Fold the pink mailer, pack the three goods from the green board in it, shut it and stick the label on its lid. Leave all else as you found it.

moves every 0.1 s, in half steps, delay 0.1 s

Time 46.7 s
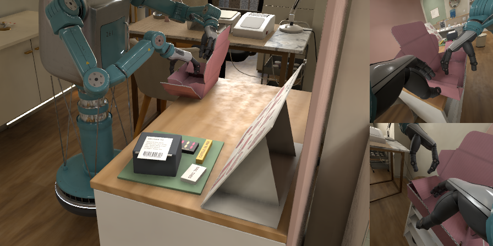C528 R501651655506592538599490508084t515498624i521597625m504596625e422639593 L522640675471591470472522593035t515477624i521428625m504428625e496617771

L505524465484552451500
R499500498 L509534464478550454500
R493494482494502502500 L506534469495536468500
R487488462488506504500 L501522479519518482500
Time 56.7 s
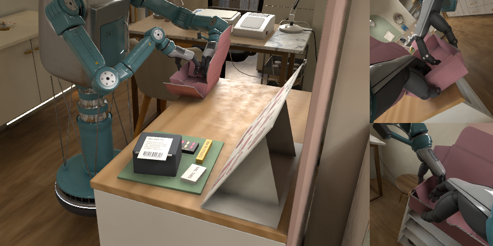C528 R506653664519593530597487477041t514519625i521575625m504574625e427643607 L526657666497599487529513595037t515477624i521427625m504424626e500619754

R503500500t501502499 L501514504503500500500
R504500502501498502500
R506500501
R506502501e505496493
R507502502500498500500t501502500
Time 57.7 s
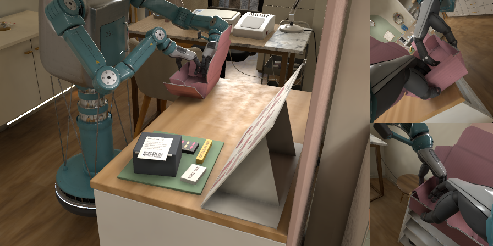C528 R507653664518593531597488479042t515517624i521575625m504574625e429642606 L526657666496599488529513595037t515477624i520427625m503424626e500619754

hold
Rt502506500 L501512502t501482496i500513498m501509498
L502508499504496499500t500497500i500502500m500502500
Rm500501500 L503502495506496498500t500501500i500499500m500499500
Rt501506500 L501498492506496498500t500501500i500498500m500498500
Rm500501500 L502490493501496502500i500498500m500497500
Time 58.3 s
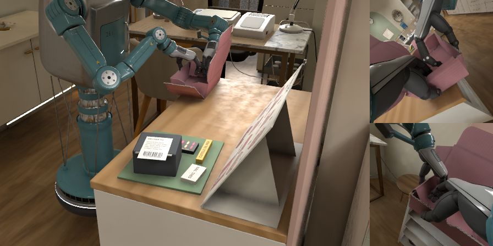C528 R508653664518593531597488479040t516520625i521575625m504574625e429642606 L527657666498600490527510596042t514481625i520425625m504423626e501618753

Ri500499500 L503472500490496503500t501500500i500497500m500497500e501492514
R501502502500498500500t500503499 L504458507478496505500t501506500i500491500m500493500
L506454511474498506500t501513499i500485500m500489499
Rt499501499i500498500m500499500 L505458522479490512500t501517499m500490499
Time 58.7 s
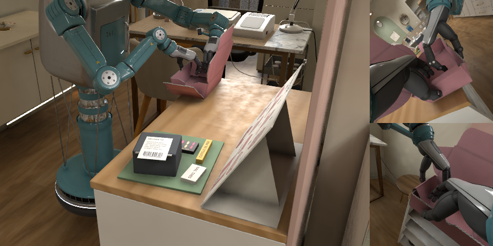C528 R508653664519593531597488479038t516523624i521575625m504575625e429642606 L527650666495598480524520595052t515485625i520419625m504417626e501617756

Rt499499500 L498462545491470523500t500509500i501494500m500495500
Rt499498500 L492470560501454536500t500503500m500499500
Rt499498500 L490476557505448545500t500498500
Rt499498500 L490484544506446549500i500501500
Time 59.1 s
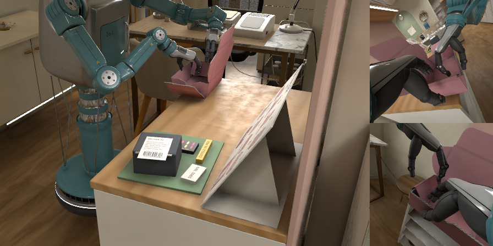C528 R508653664518593531597488480038t516522624i521574625m504574625e429642606 L526643675482595473496527596072t515497624i521410625m504410626e497617768

Rt499498500 L491492536506446552500t500499500
Ri501500500 L492496532506444552500
Rt500499500 L494498528506444552500e481480544
L498504520502444553500e483484537
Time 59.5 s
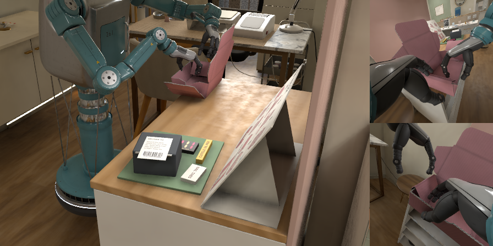C528 R508653664518593531597488480039t515520624i522574625m504574625e429641606 L523640683459584464445509583070t515496624i521411625m504410625e492613781

L505514506496444552500
L512524496492442550500
Ri500501500 L512524490491442549500
Ri499501500 L517526489489450543500
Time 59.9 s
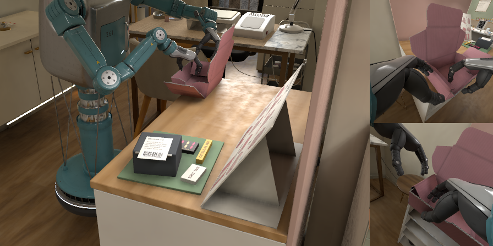C528 R508653664518593531597488480039t515520624i522574625m504574625e429642606 L525643682451564441417485553070t515496624i521411625m504410625e489614785

L531530485485470533500
L549536481484492521500
L562540478482512510500
Ri500501501 L556536470480524501500
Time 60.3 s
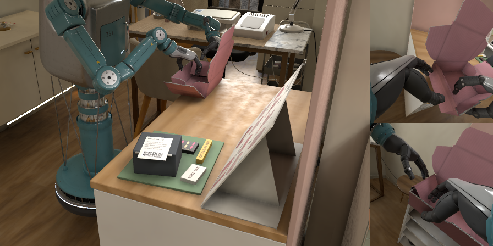C528 R508653664518593531597488480040t515520624i521574625m504574625e429642606 L534650678447548430416476548070t515496624i521411625m504410625e490621777

L530526455485526497500
R500500500 L505516449492520496500
L490508469496510495500
L484506490
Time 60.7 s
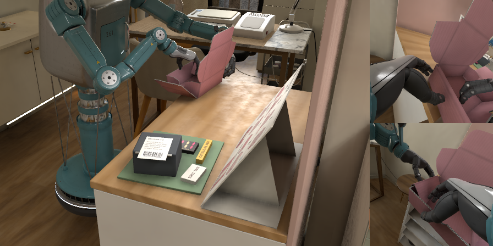C528 R508653664518593531597488479041t516518624i521574626m504574625e429642606 L537653670438543435423482561071t515496624i521410625m504410625e493626763

L483504498499502496500
Rt499502500i501501499 L482504497499502496500
Rt499503500 L479504496499502496500i500505501
Rt499504500 L479504496i500507501
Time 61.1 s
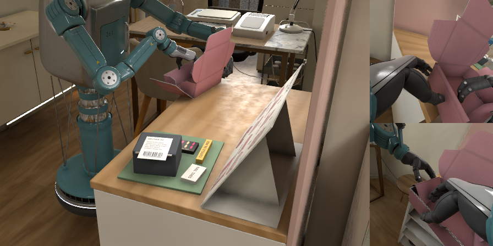C528 R507653665518593531597488479043t516516624i521573625m504574625e429642606 L534654669439544434423486562073t515496624i521405625m504410625e492627765

Rt499503500 L485504497499502498500i500509501
Rt500507499i500499500m500499499 Li500511501
Rt500512499i500496500m500497500 Li500512501
Rt501517497i500493499m500496499 Li500513501
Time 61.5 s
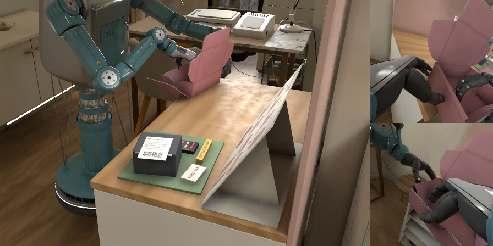C528 R507653665518593531597488480043t515515625i521572625m504574625e429642606 L533654669440544434423487562073t515496624i521405625m504410625e491628766

Li499514501
Rt501513498i500497500m500498500 Li499515501
Rt500507499i500501500 Li500515501
Rt500504500i500504501m500501501 L494504499t501502501i500513501m501498500
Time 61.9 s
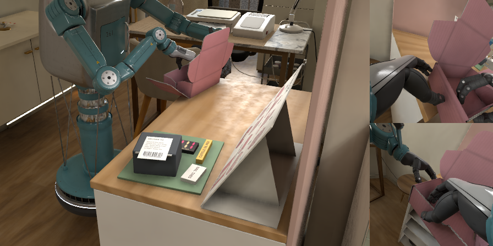C528 R507653665518593531597488480032t516520624i521565624m504570625e428642606 L533654669440544434422487562071t515496624i521409625m504410625e491628766

R503500500i500503501m500500501 L497504500501500502500t500508501i500505502m501493500
R501500502t500503500i500503501 L498502501501496502500t500513500i500497502m500487500
R498500501t500503500i500503501 L500504500501492502500t500515498i500494501m500486500
R497500503m500501500 L503504500500492500500t501512497i500493500
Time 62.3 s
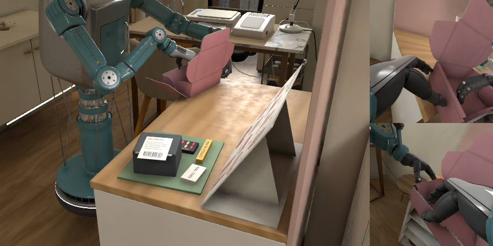C528 R507653665518593531597488480035t516519624i521568625m504570626e429642606 L533654669441544432421486560088t515506625i521406627m504401626e491628766

Rt499502500 L504502499500494500500i500491498
Rt499501500 L506500498i500491497
Rt499502500m500499500 L506500495501502502500
L505502493500506500500t501500500
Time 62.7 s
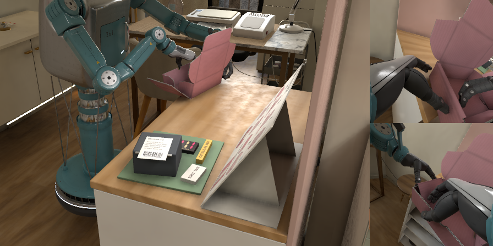C528 R507653665518593531597488479035t515521625i521570625m504571626e428642606 L534655668443544431419486557096t515515622i521398625m504394626e490628767

Rt500501500 L502502490502512499500
L503502487502516499500t500498501
L503500487500518500500t500497501
L500500487500518500500t500497501
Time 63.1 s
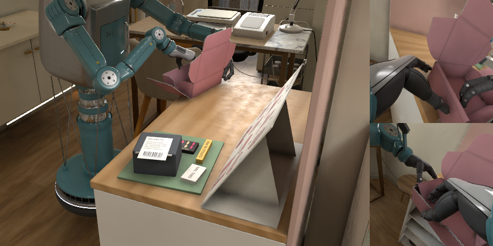C528 R507653665518593531597488479034t516521625i521570625m504570626e428642606 L534655666437545437425486565096t515515622i521398626m504394626e492628762

L497500487500520500500i501495499
L496502488500520500500i501495498
L495500491500516500500i501496498
L496500495500512500500i500499500
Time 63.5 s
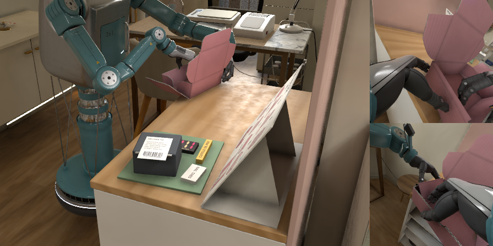C528 R507653665518593531597488479034t516521625i521570625m504570626e428642606 L533655664429544446435486575096t515513623i521394624m504394626e496626753

hold
L499500498
Li500503501
hold
Lt500494502m500501500
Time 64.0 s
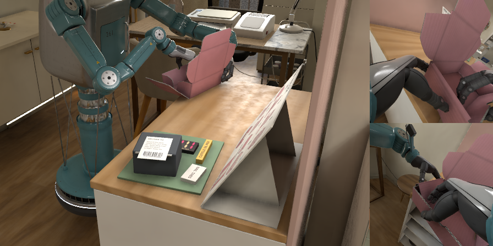C528 R507653665518593531597488479034t516521625i521569625m504570626e428642606 L533655664427544449438486577096t515513623i521393624m504394626e497625751

Lm500504500
R503502497 L498500501
R505502496500502500500 L498500504499498498500i500501501m500504500
R506500495 L498500504499494498500t500497501i500508503m500499500
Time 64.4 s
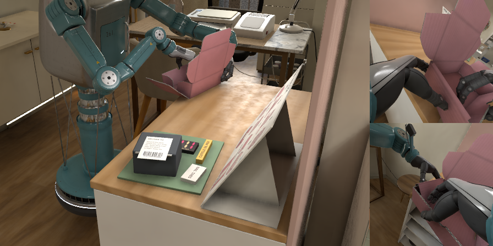C528 R507653665518593531597488479034t516520625i521569625m504570626e428642606 L533655664427545448437487577096t515509624i521392623m504397625e496625751

R506500495500502500500 L495498504499494498500t500494501i500511503m500501500
R506500495500502500500 L494498502499494498500
R508500494 L493500504499492498500t501496501
R508500494500502500500 L494500505499492498500e493502526
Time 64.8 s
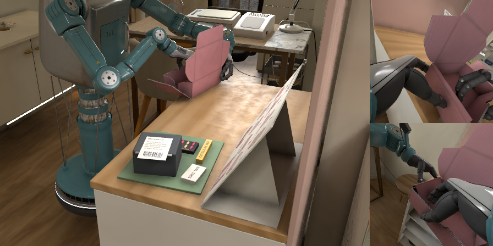C528 R508653664519593531597488478037t516518625i521569625m504570626e428642606 L533654665430545444434488574091t514505625i521401626m504398625e495626754

R508500494 L494500505499490498500
R508500494500502500500 L495500504500488500500
R508500494499504498500 L493502504500488500500i500501500
R508500494 L493502504500488500500
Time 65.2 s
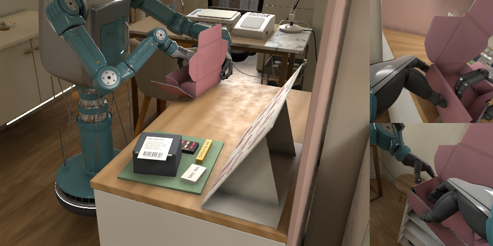C528 R509653663519593531596488476039t515515625i521569625m504570626e429642606 L533654666436545438427489567090t514505625i521402627m504398625e493627761

R507500496 L493502504500490500500
R507500496 L493502501500492500500
hold
L493502498498498501500
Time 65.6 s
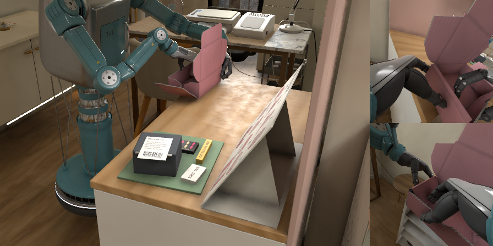C528 R510653662519593530596488476040t514515625i521569625m504570626e429641606 L533654667440546435423489563090t514505625i521402627m504398625e492628764

hold
L495502497500500500500
R504500499500502500500 L495502497
R505502503
R506504508499504498500
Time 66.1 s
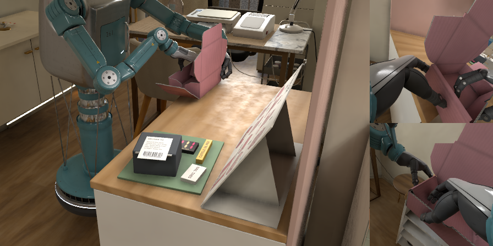C528 R510653662519593530596488475040t514515625i521569625m504570626e429641606 L532654667440545434423489563090t514505625i521402627m504398625e491628765

R506504511497504500500
R504506512497504500500
R506506513497506500500
R506506513
